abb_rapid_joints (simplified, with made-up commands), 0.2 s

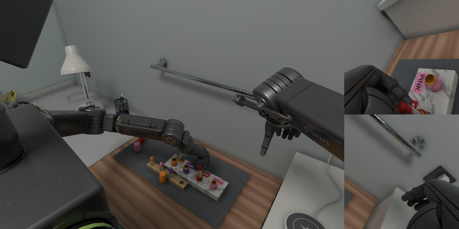R joints 120 49 -110 112 -104 69 -113, 541 -174 1133, 0 0 -100, 100 0 0, 81, tips 13 -10 103, 18 89 104, 3 90 105, -11 90 102, -24 88 86. L joints 55 32 -73 97 41 -57 37, 545 43 876, -1 -4 -100, -87 50 -1, 8, tips 13 -28 104, 20 -49 106, 5 -49 105, -8 -36 47, -18 -35 43. Torso joints 757. Base. Camera 79 -296 1478, 58 61 -54, 72 -70 -1
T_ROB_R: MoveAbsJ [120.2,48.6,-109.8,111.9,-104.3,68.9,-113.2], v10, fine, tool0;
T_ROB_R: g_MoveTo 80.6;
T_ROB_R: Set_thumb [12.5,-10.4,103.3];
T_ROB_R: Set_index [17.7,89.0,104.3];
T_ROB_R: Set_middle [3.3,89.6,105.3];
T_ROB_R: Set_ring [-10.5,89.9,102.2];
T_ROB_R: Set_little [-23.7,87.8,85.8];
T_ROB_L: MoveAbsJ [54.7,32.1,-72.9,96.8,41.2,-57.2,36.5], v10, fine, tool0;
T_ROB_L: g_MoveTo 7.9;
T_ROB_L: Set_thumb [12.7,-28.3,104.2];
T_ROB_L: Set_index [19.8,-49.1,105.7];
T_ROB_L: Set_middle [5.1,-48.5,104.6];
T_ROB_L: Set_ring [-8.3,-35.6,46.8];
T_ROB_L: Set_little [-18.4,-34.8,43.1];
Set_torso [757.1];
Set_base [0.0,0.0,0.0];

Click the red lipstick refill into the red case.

T_ROB_L: MoveAbsJ [54.1,31.8,-73.2,95.9,40.5,-56.3,36.4], v30, fine, tool0;
T_ROB_L: g_MoveTo 0.0;
T_ROB_L: Set_thumb [14.1,-38.6,101.2];
T_ROB_L: Set_index [19.0,-42.5,103.5];
T_ROB_L: Set_middle [4.9,-44.6,102.7];
T_ROB_L: Set_ring [-8.4,-35.0,47.0];
T_ROB_L: Set_little [-18.1,-34.8,43.1];
